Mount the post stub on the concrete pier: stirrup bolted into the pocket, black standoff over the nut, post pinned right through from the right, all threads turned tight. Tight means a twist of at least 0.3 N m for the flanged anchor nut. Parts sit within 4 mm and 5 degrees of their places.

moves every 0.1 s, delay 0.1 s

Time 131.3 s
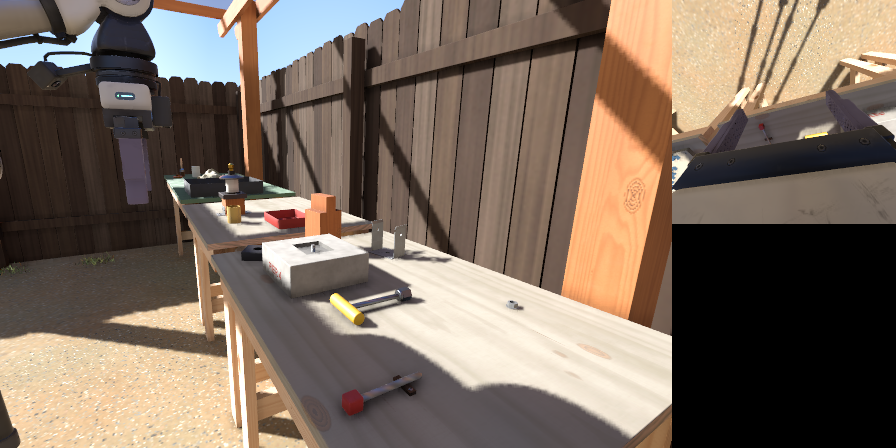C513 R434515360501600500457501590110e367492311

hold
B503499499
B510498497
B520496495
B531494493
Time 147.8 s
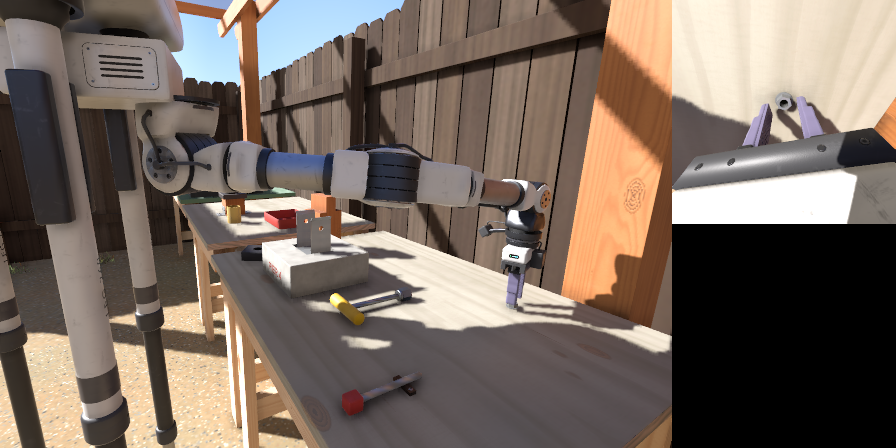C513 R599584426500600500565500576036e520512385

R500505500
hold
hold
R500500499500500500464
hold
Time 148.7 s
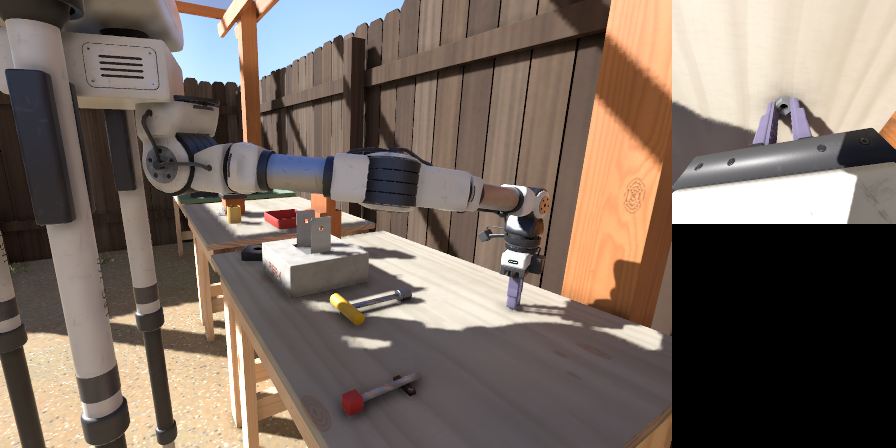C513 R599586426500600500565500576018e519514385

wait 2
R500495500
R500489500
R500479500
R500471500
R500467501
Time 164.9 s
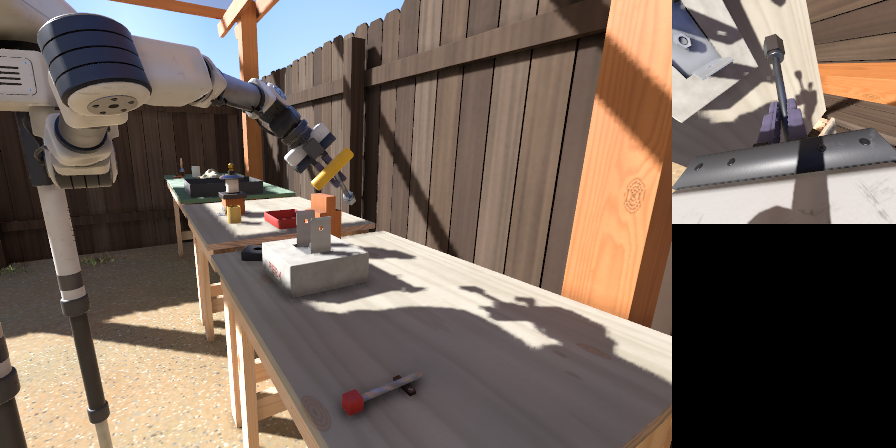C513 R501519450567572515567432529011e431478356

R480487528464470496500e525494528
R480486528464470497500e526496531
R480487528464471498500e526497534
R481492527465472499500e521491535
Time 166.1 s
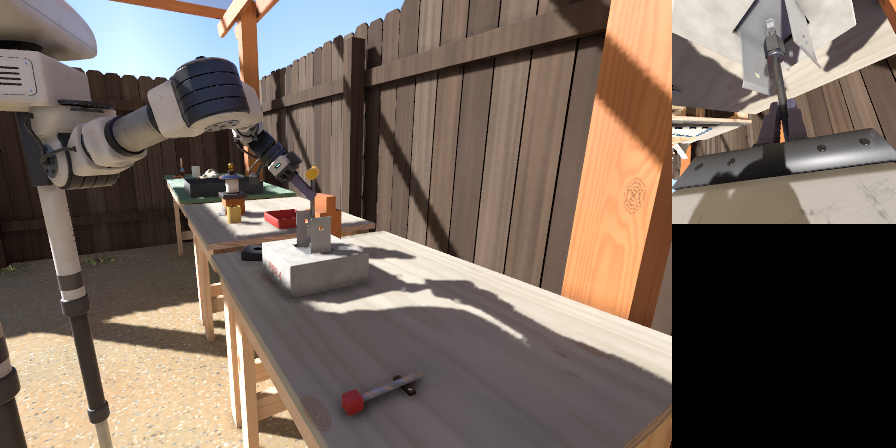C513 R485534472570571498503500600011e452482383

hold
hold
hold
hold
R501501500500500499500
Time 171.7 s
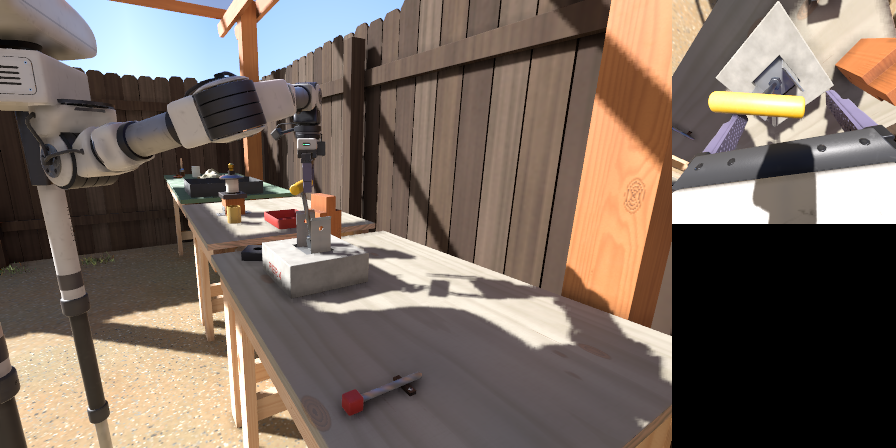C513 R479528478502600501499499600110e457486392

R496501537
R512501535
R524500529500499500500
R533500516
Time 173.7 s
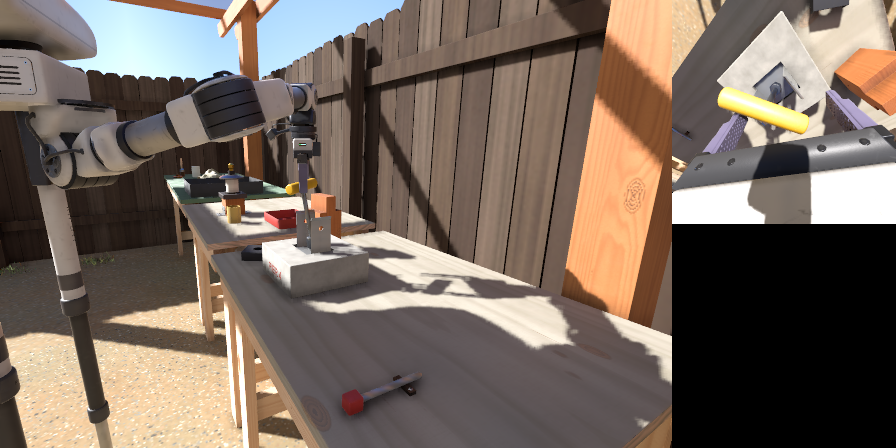C513 R478528478501600501495499600110e456486391

R485500529500499500500
R491501538
R505500537
R521500530500500500500
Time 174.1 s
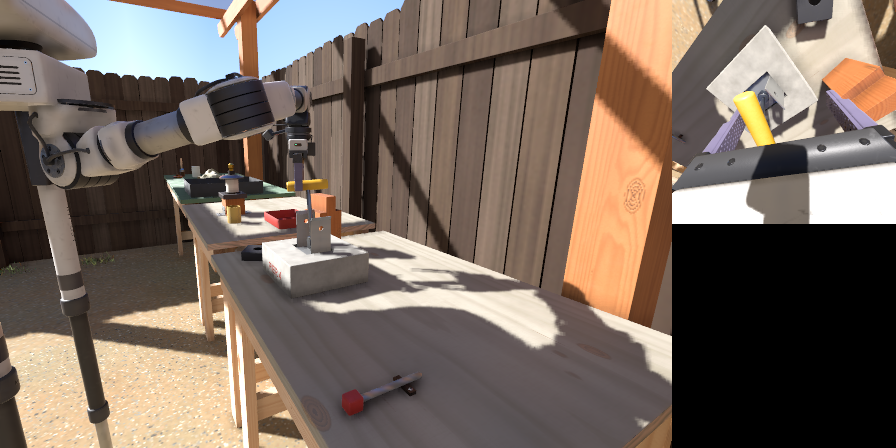C513 R474528489501600500494500600110e459485399

R531500521500499500500
R536500506
R536500492
R529500477500499499500
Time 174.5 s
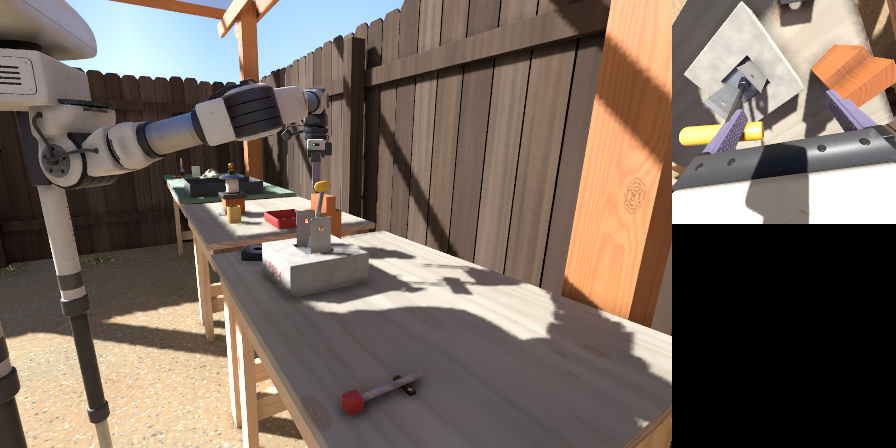C513 R487528496500600500493500600110e461485411

R519501467
R503500463
R489500464501499500500
R474500472
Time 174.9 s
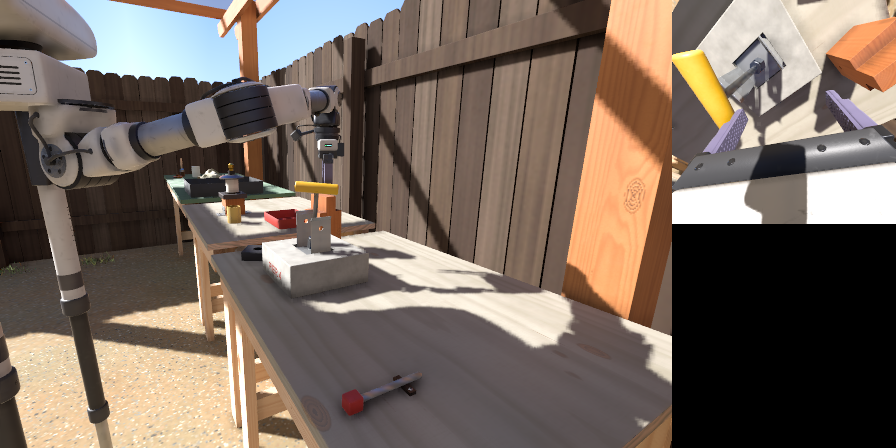C513 R492528483501600500492500600110e460486402

R466500483
R462500499499499500500
R464500513
R473500527
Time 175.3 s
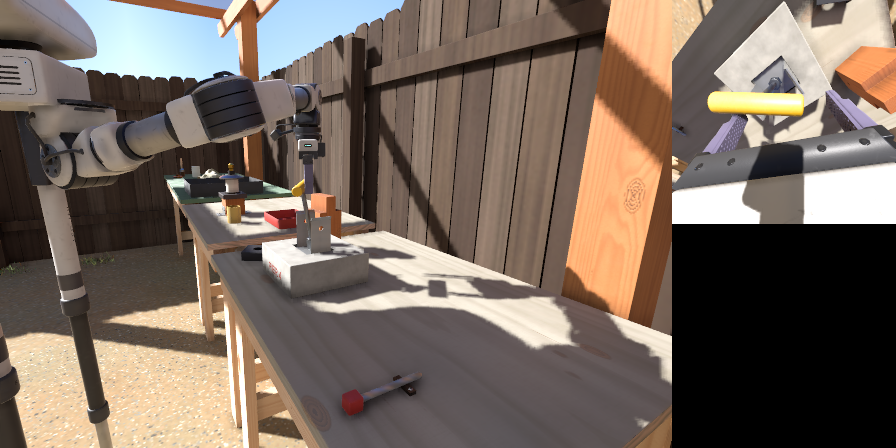C513 R479528478502600501491499600110e456486391

R485500535
R502501537500499501500
R516501534
R528500524500499500500
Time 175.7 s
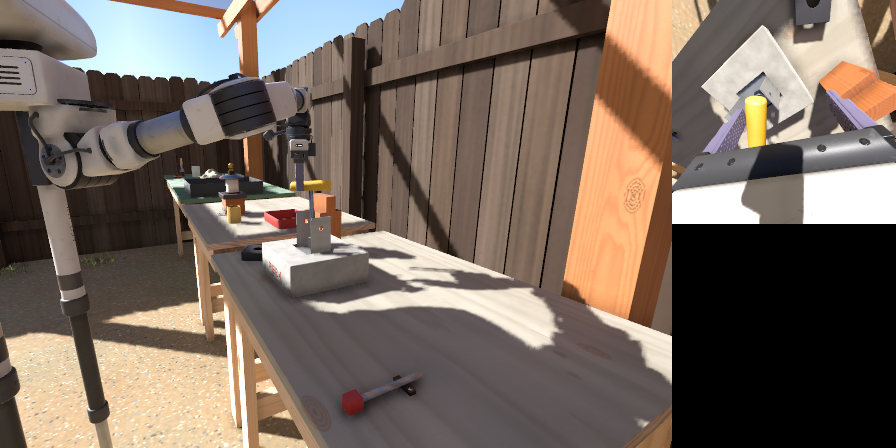C513 R475529492501600500490500600110e459484401

R535500512
R536500496
R533501482
R522500470501499499500
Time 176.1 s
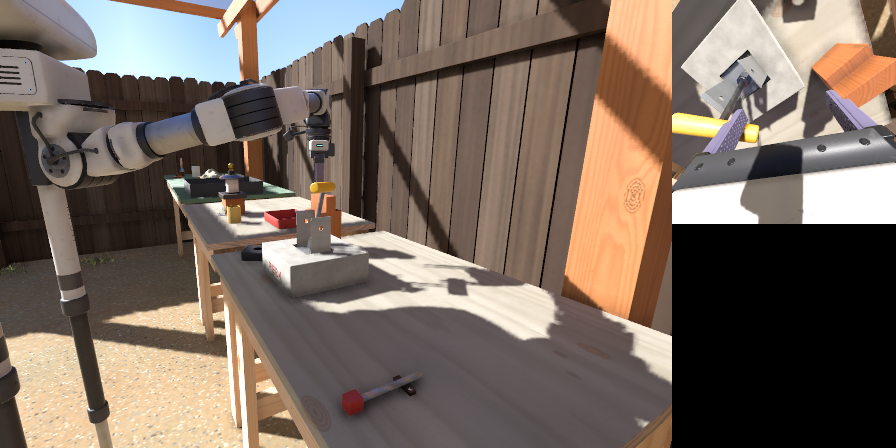C513 R488529495500600500490500599110e461485411

R509500463
R493500463500499500500
R479500468
R468500480499499500500
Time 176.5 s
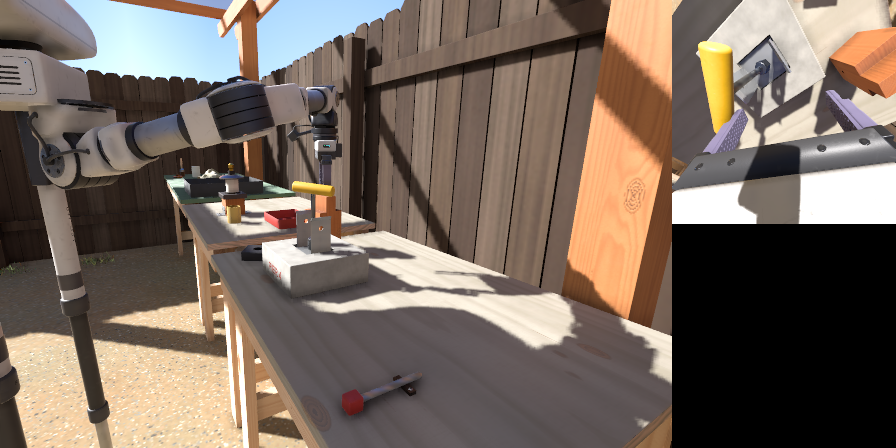C513 R490529481501600501488499599110e459486399

R463500493
R464500509
R469500522500499501500
R481500533
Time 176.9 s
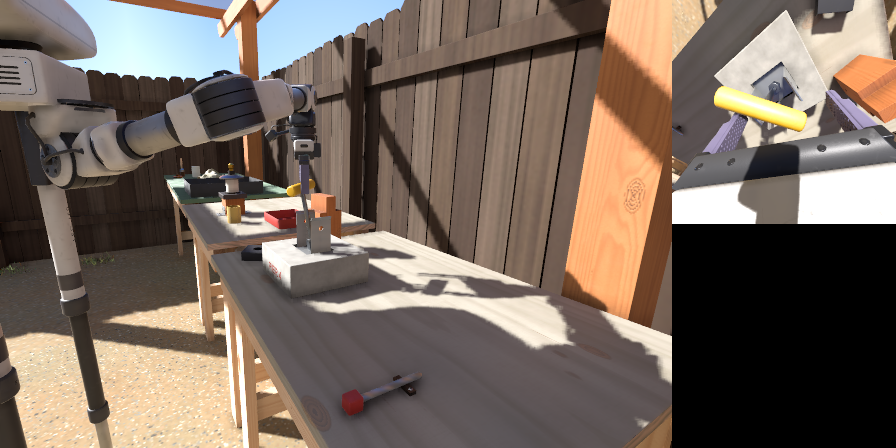C513 R476529479501600501488500599110e456485391

R495501537
R511501535500500500500
R524500529500499500500
R534500516
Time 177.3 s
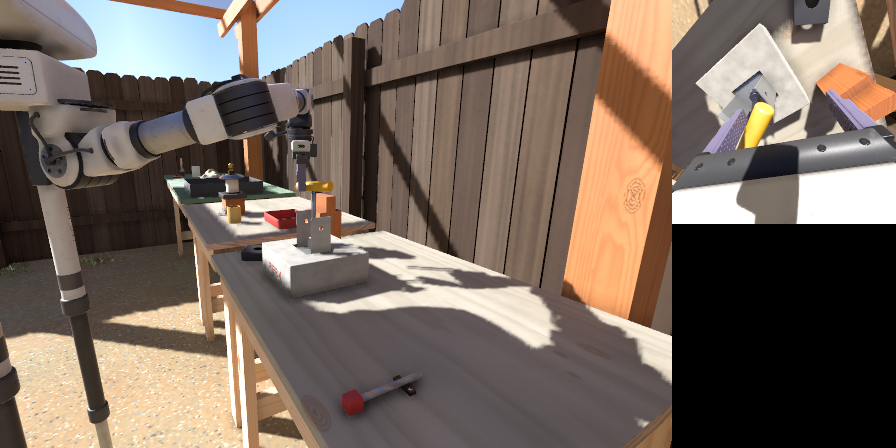C513 R476529494501600500487500599110e460484404

R538500502
R534501486501499499500
R526500474
R513500465
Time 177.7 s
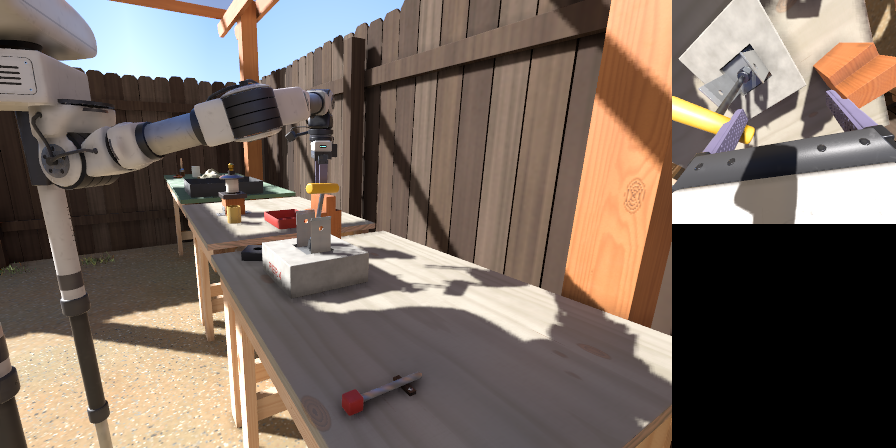C513 R490529493501600501485499599110e461486409

R499500462500499500500
R483500467
R472500475
R464500489
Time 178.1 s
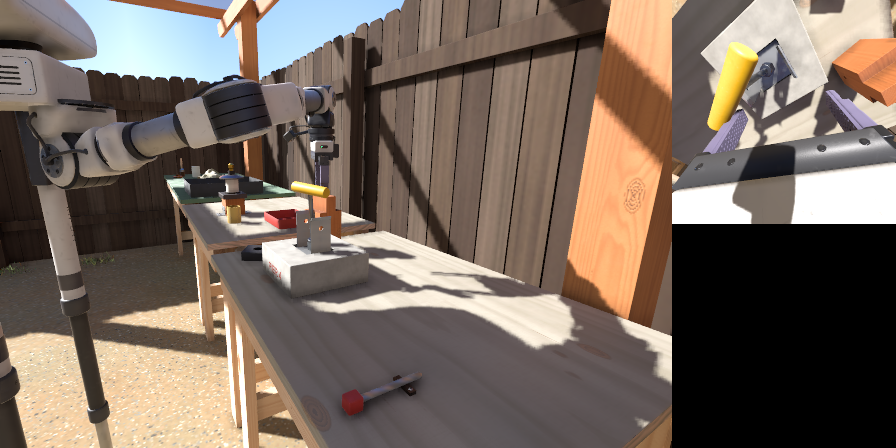C513 R488529479501600501484499599110e458486396

R462501502
R467500518499499501500
R476500527
R487500521
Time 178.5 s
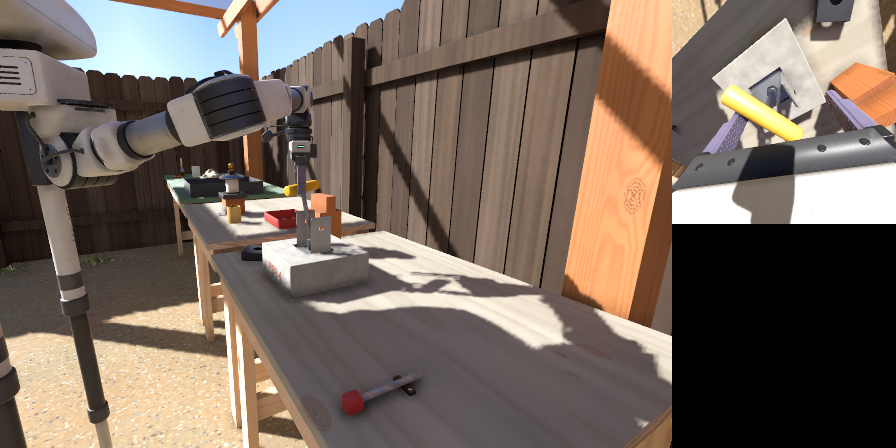C513 R474529481501600501483500599110e457485392

R495500508
hold
hold
hold
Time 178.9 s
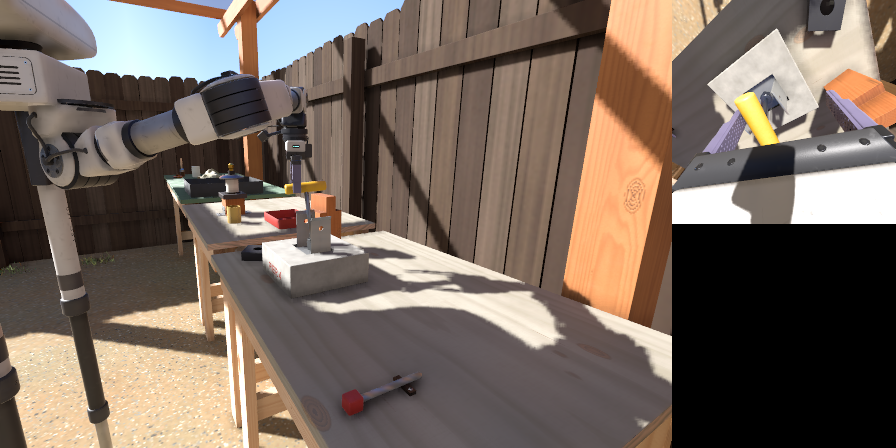C513 R471529485501600500483500599110e458484396

R511500488500507500466
R522500477500517500500
R526500472500531500500
R524500475500542500500
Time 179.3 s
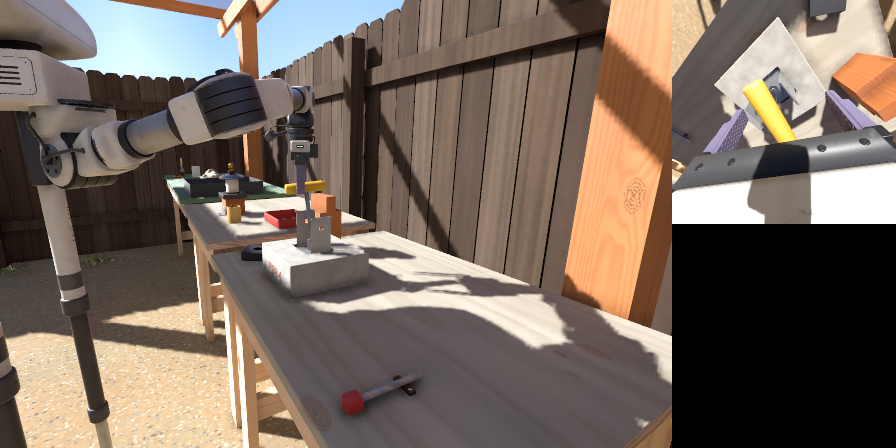C513 R477529479501600500500500600102e457484393

R518500481499548499500
R512500487499550499500
R506500493500547500500
R502500498500543500500
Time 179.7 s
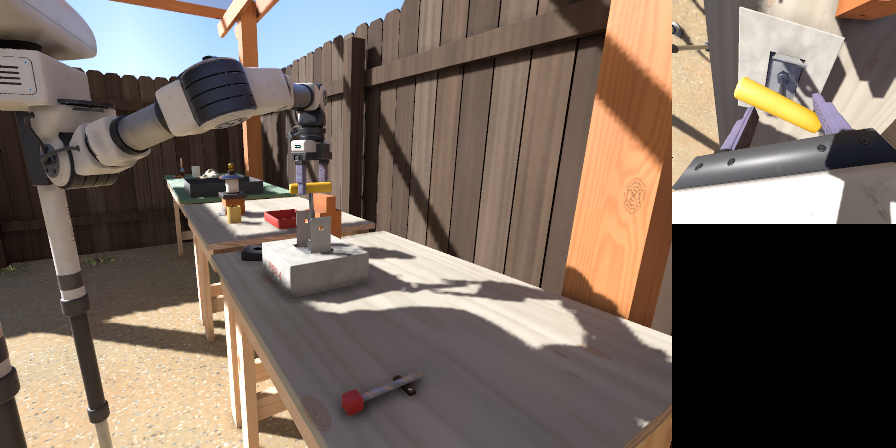C513 R484529472501600499565500576076e454481388

R500500500500541500500
R500500500499541500500
R500500500500540500500e498495501
R500500500500538500500e502505500
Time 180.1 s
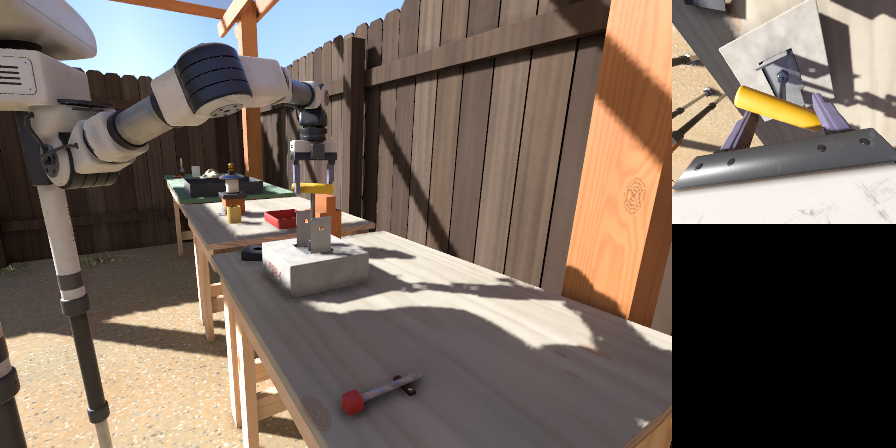C513 R485529472500600499597500526076e452476388

R500500500500531500500
R500500500500522500500
R500500501500518500500
R500500501500517500500
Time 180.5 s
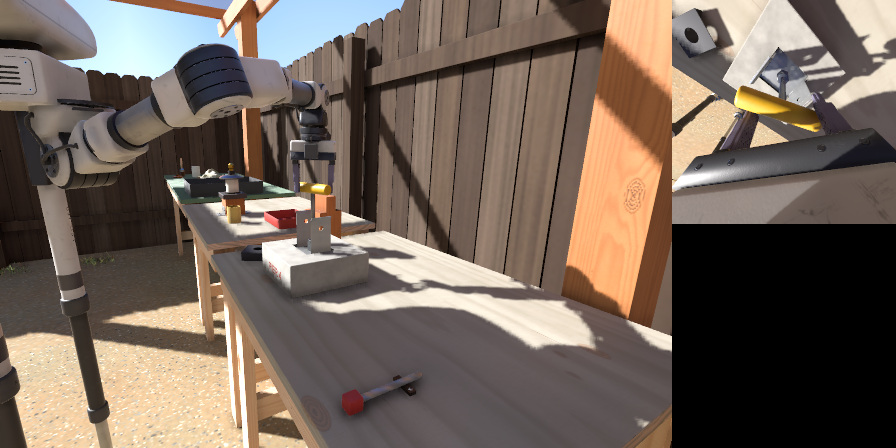C513 R485529472500600499599500486076e452476388

R500500501500517500500
R500500501500518500500
R500500501500519500500e502505500
R500500501500519500500e504512499
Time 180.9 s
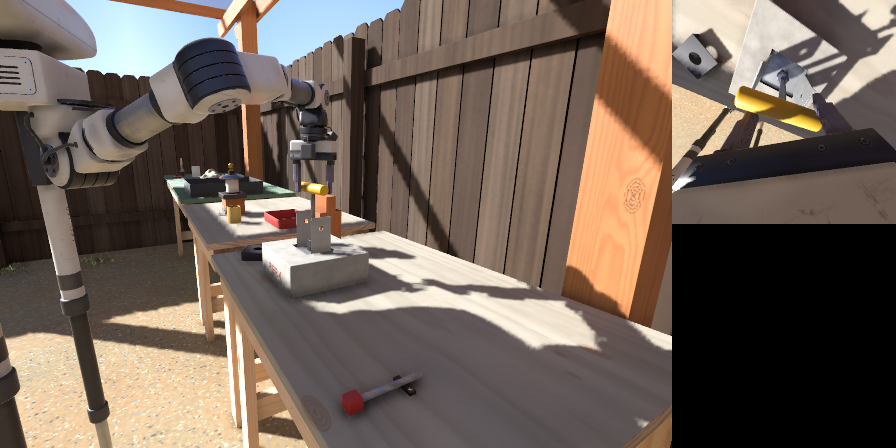C513 R484529472500600499593500464077e452474388

R501500501500515500500
R501500501500512500500
R501500501500510500500
R501500501500510499500
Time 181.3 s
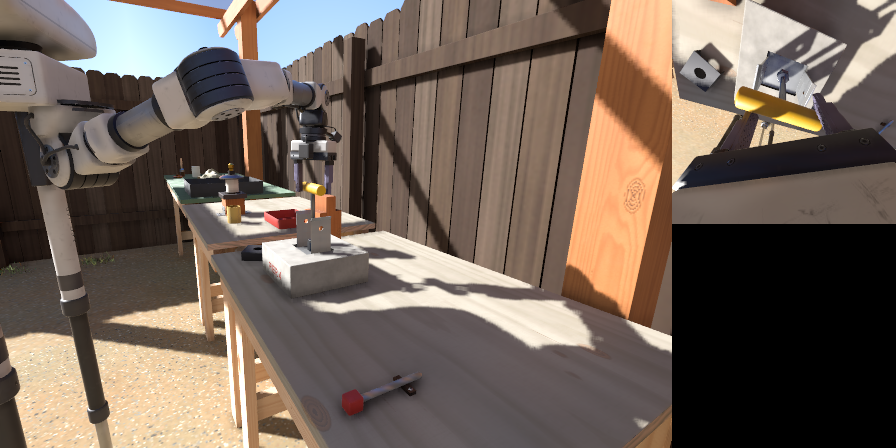C513 R484529472499600499587500451077e453477388

R501500501500510499500
R501500501500511500500
R501500501500511500500
R501500501500511499500
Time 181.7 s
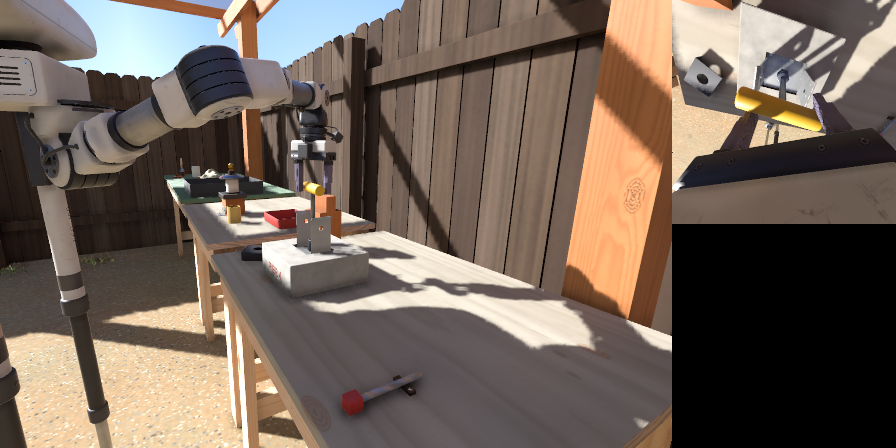C513 R484529471499600498583500445077e452477388

R500500500500499500500
hold
hold
hold
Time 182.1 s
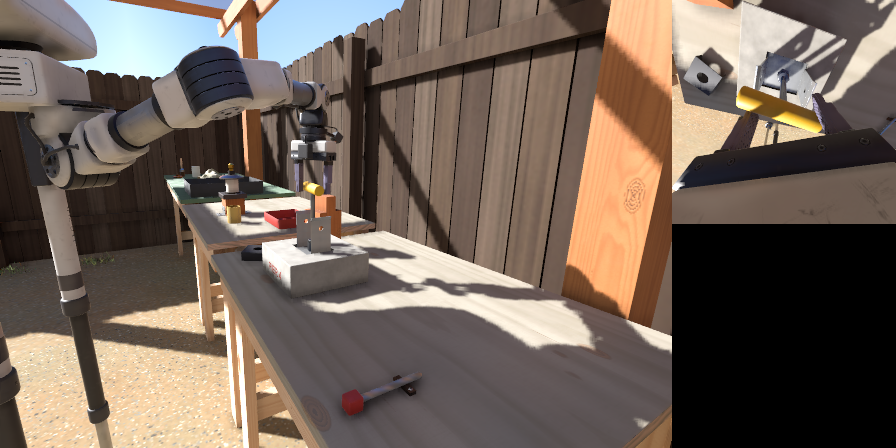C513 R484529472499600498584500446076e453477388

R500500500
R500500500500500500500
R500500500500489500500
R500500500500477500500
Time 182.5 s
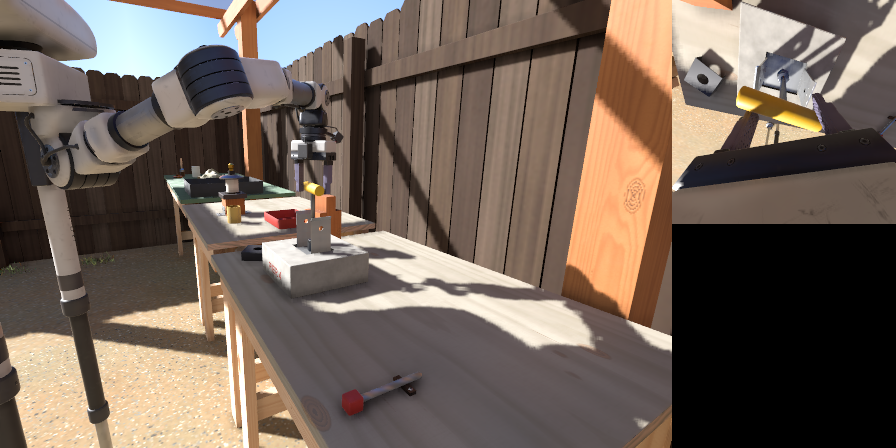C513 R484529472499600498585500447076e452477388

R500495500500480500500
R500487500
R500475500
R500466500500499500468
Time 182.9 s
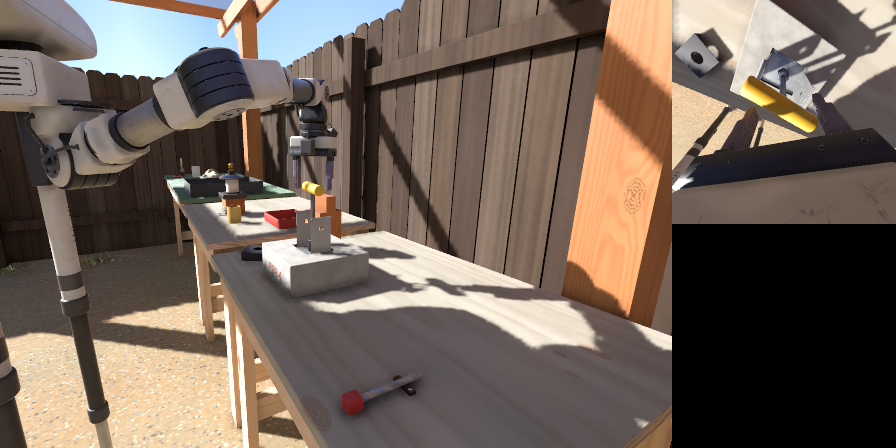C513 R484526472499600498594500466076e453477388

R500469500501490497500
R500480500502479493500
R500495500502469490500
R499506500501462487500
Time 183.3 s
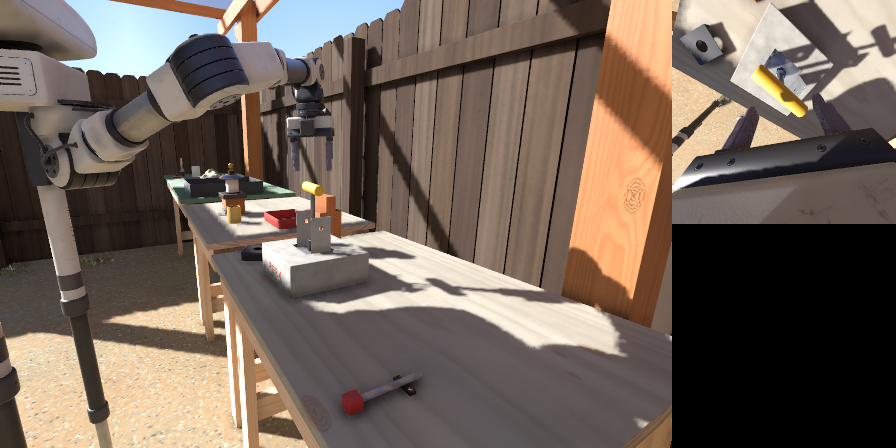C513 R484515472506600501599494486068e451473388

R498510500500459485500
R498510500498458484500
R498508500496458484500
R497507500494459483500
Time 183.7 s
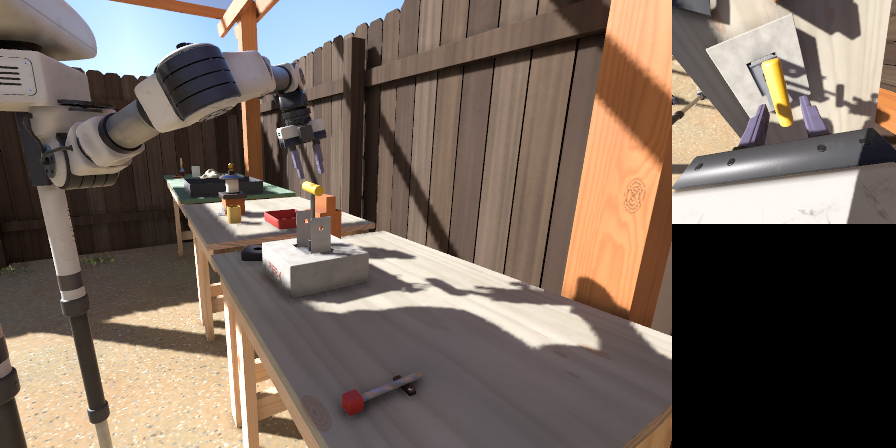C513 R483519471525596509586473544044e449478380

R497504499491460482500
R496503499489460481500
R496502498487461480500
R495501498486463480500
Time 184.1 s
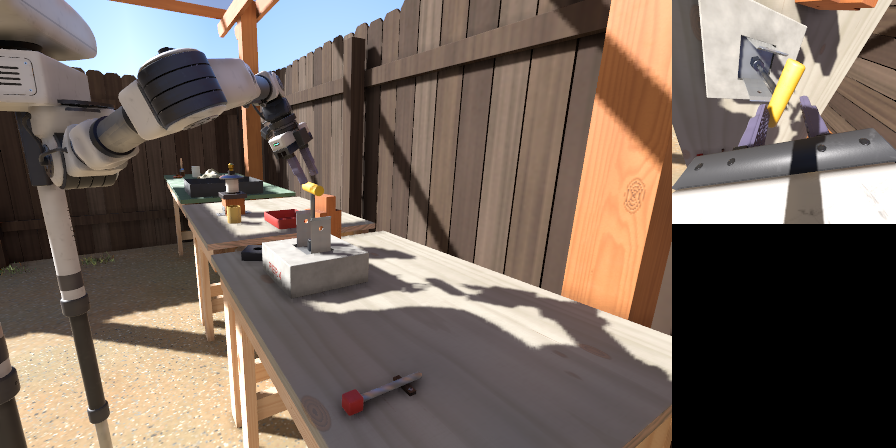C513 R482520471543588518537465586044e446481373

R494499498484464479500
R493498497483466478500
R493504497483470480500
R494513497485475483500
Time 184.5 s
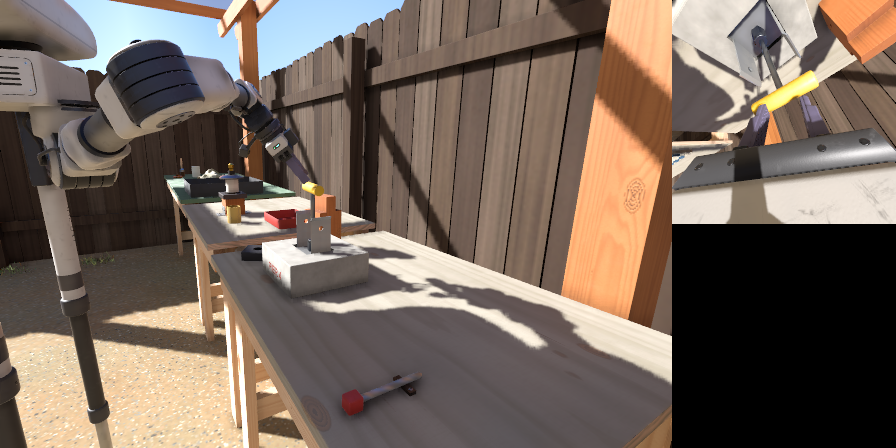C513 R480520470560576525480484597044e441481366

R497526498490485490500
R499535499
R500532500500499499500
R499522501e505515500
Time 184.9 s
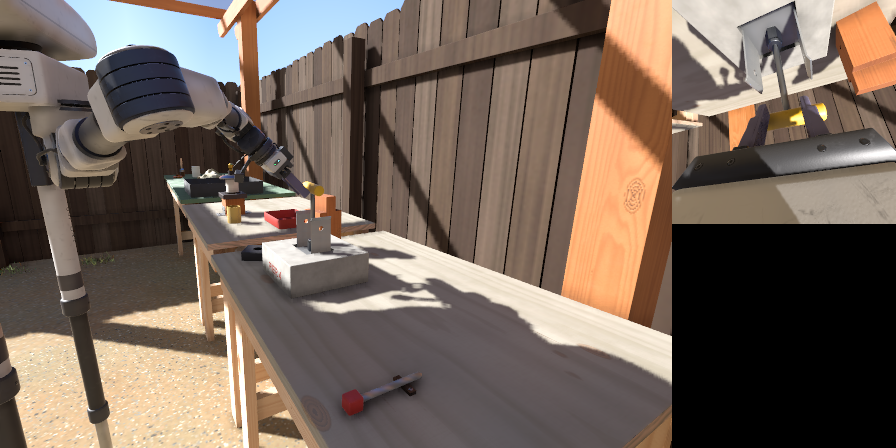C513 R479531469564571528461499592044e439483363

R499510500
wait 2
R500500500
hold
R503503501499501500500
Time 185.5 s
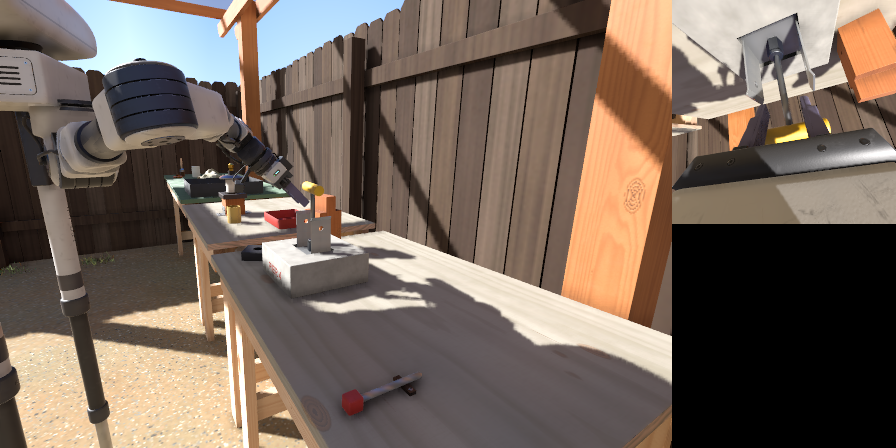C513 R478535469565571528461499592044e440487362

R507507503499502499500
R511511504
R514515505500501499500
R513513505
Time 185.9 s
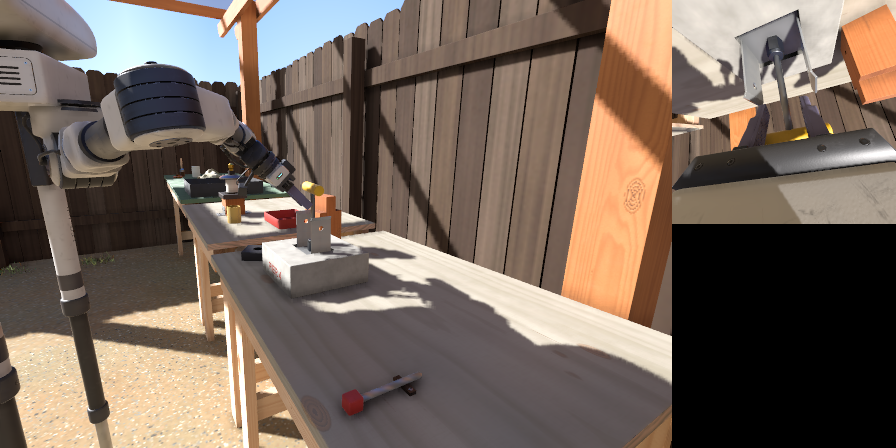C513 R481538470566571527463500593044e442488365

R509510503
R504505502
R502502501
hold
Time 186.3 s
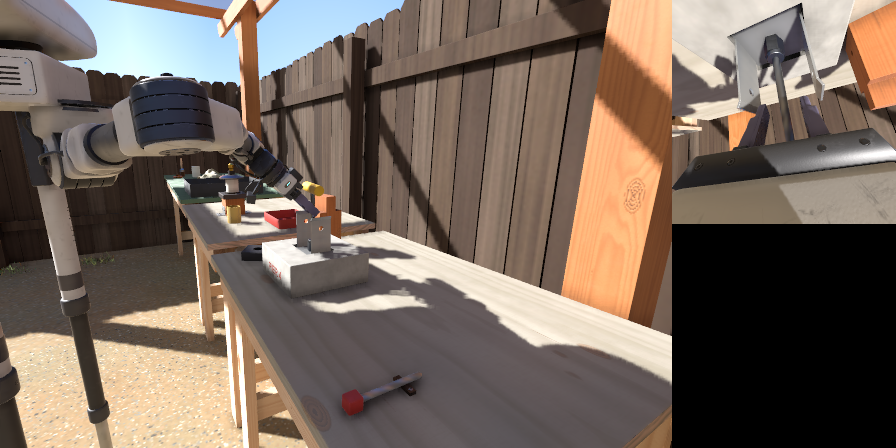C513 R485542472566570526463500593044e445491367

R500500500500500500460
R500500500500500500460
R500500500500500500460
R500500500500500500465
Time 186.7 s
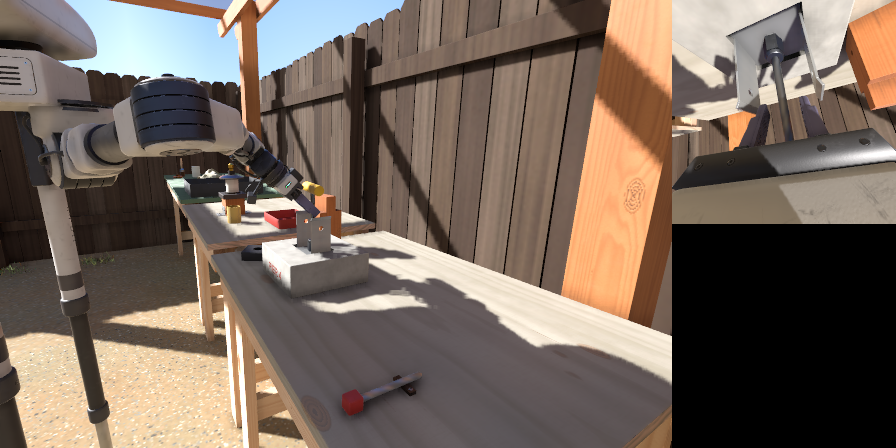C513 R485542472566570527463500593036e445491367

hold
hold
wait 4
R500493500
R500484500
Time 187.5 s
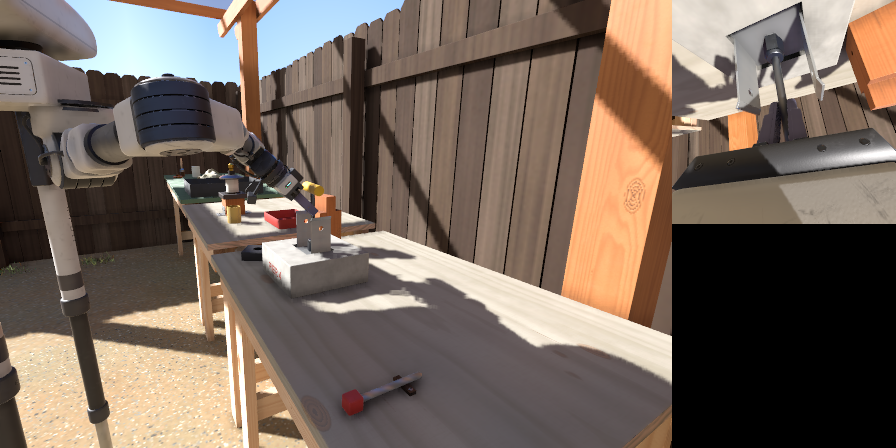C513 R485542472566570526463500593011e445491367

R500469500
R500459499
R500452500e492479499
R501453498502503500500
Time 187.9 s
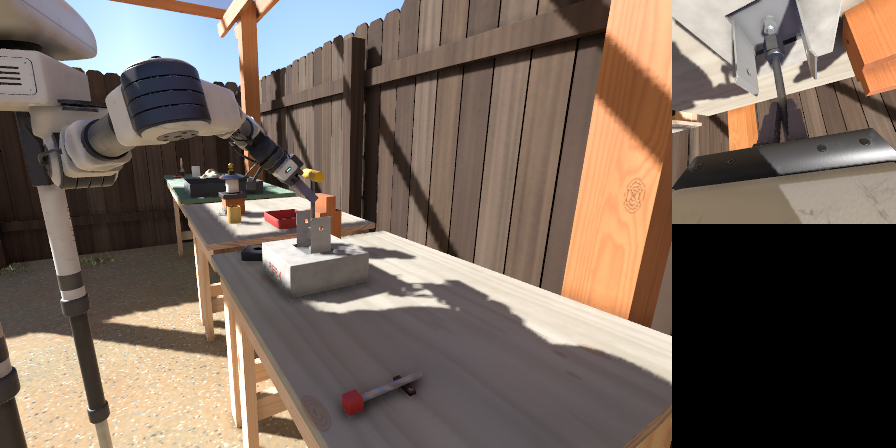C513 R485531472566570526463500593011e443484366

R507465490512512504500
R513481482522523508500
R517496476529529510500
R517505475531532511500
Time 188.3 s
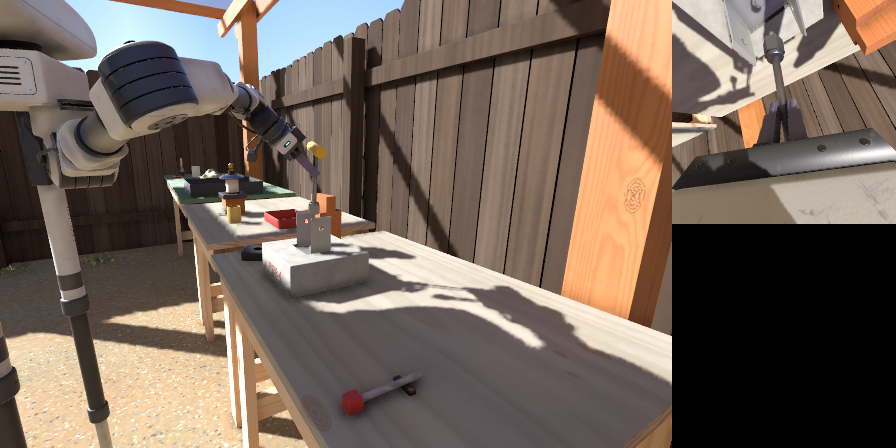C513 R488517468566570527480482596011e439483363

R517508474532533512500
R517508474532532512500e491540485
R517508474531532512500e491540487
R518508474531532513500
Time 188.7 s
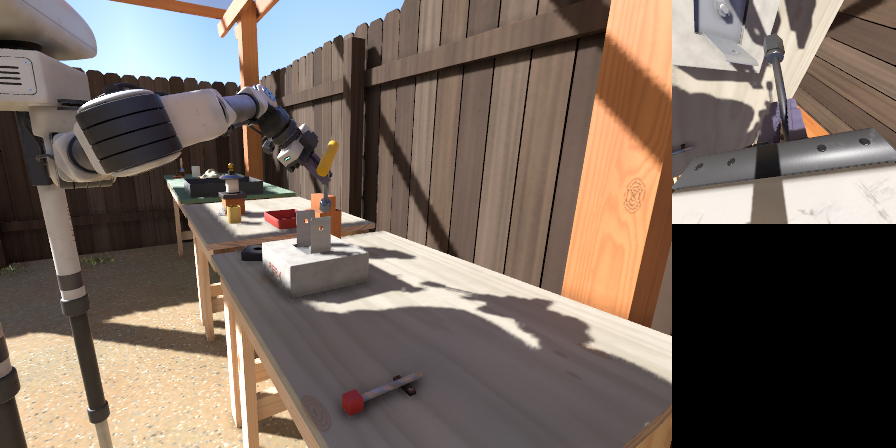C513 R496520458565570529530442576011e436498355

R517508474531533513500
R517508474531533513500
R517508474531533513500
R518508474531533513500
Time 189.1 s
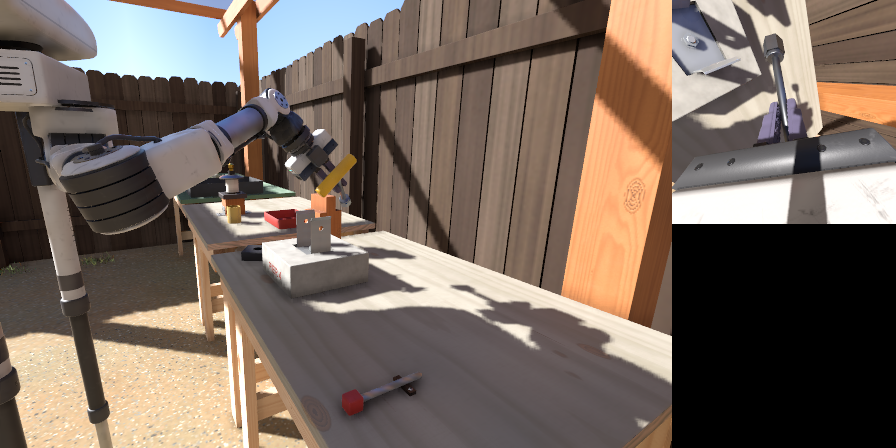C513 R503523447564571530568430521011e432514351

R517508474531532513500
R517508474531532513500e493535504
R517508474530533514500e495532506
R517509474530533514500e495528506
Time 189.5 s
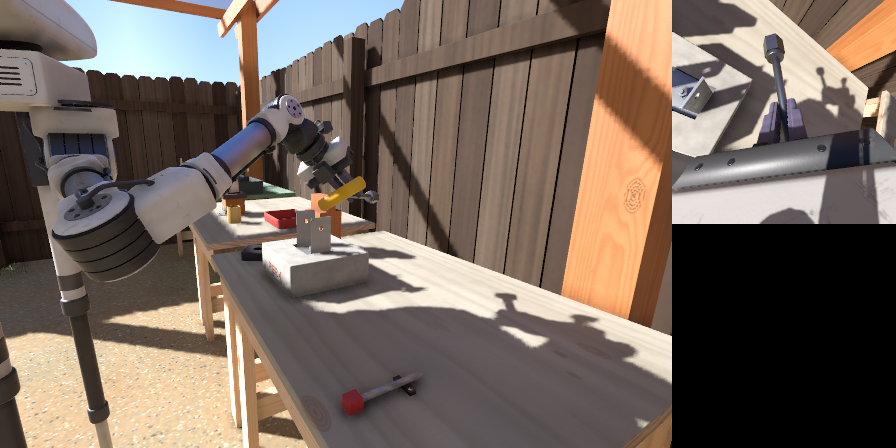C513 R511527436564570532575451456011e428529351

R517514475529531514500
R515522477527528512500
R510534486517518508500
R503545495506507503500
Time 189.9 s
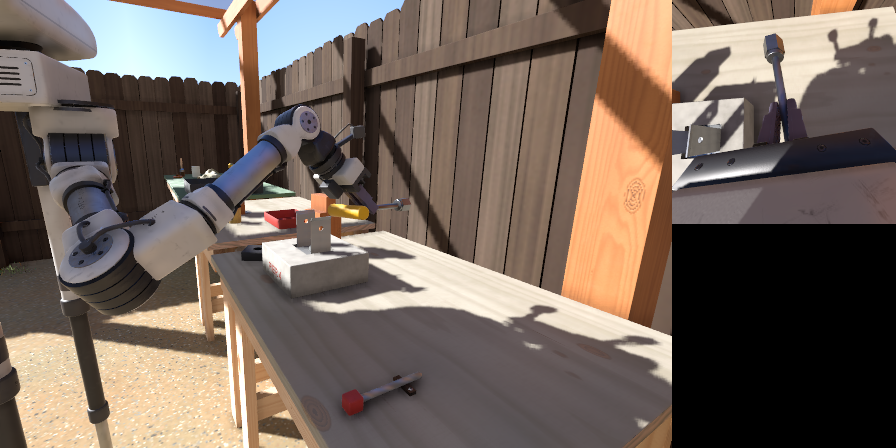C513 R519534425563570533551494414011e425541354

R500550500
R499550500500500500500
R499550500
R499550500
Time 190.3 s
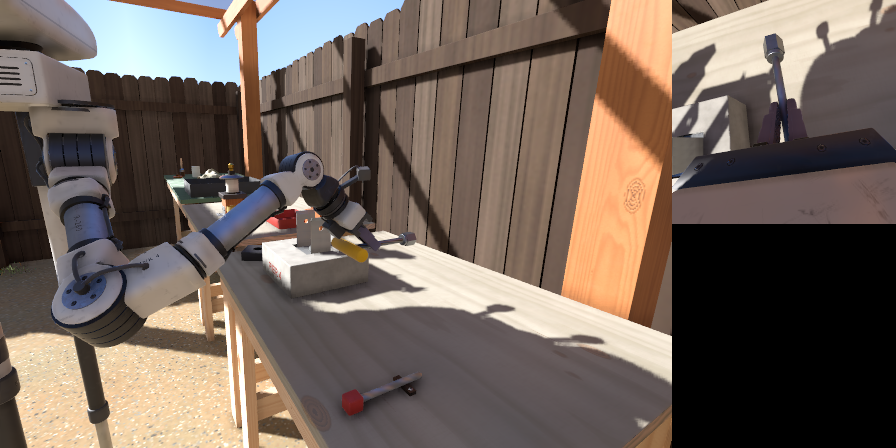C513 R520554424563570533546500411011e418555357

R499548500
R499544501
R500533500
R500521500
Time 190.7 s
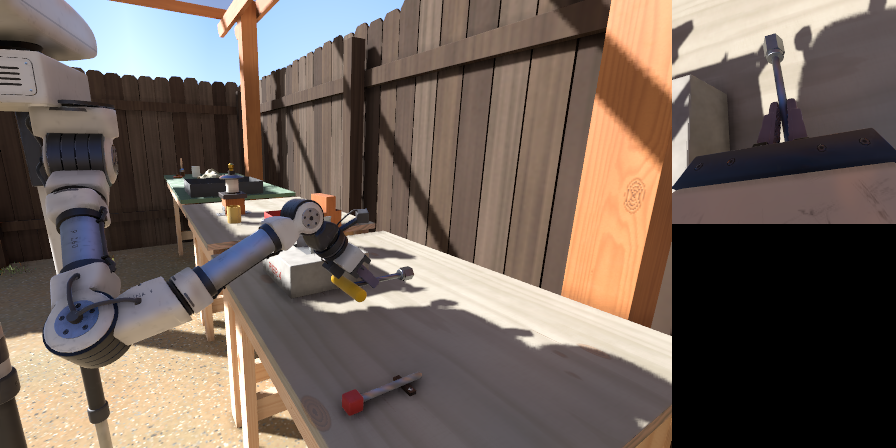C513 R520575424563570533546500411011e410565361

R499509500
hold
hold
hold
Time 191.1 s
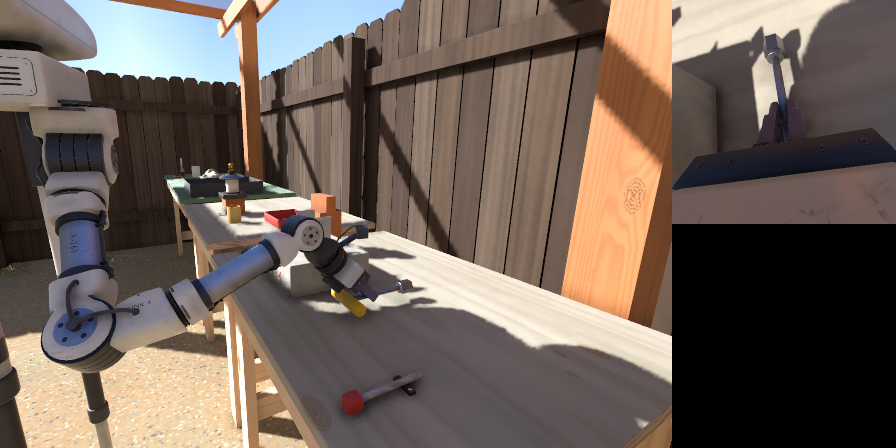C513 R520581424563570533546500411011e408568362

R499502499
R499506499
R499508499
R499508499500501501500
R499506499
